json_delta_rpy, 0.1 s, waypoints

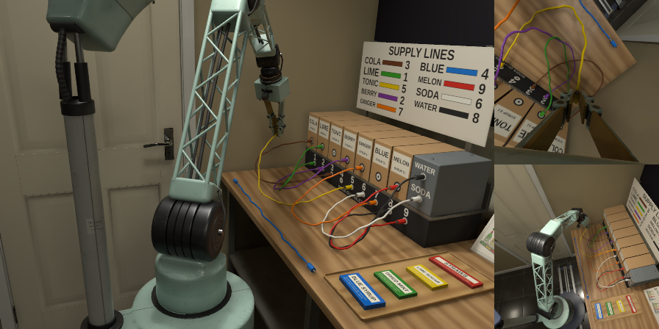R 741 -528 239, 21 -27 -94, 81 59 2, 15. Base. Camera -791 156 638, 89 -32 -32, -33 -94 2

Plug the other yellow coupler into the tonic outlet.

{"arm": {"position": {"x": -37.5, "y": -45.0, "z": -7.4}, "rotation": {"roll": -0.4, "pitch": 0.6, "yaw": -13.2}, "grip": 0.00}, "base": {"forward": 0.0, "left": -0.1, "turn_left": 0.0}}
